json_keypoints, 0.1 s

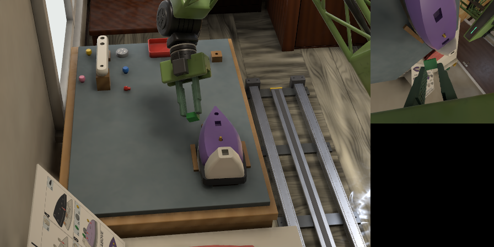R 671 40 135, -54 59 -60, -84 -41 35, 24. Base. Camera 70 962 1054, 42 -63 -65, -83 -55 0
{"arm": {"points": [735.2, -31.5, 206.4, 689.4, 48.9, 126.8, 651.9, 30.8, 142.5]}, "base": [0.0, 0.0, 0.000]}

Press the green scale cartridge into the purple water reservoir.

{"arm": {"points": [701.7, -37.4, 191.0, 649.2, 53.4, 130.1, 620.1, 34.5, 137.3]}}
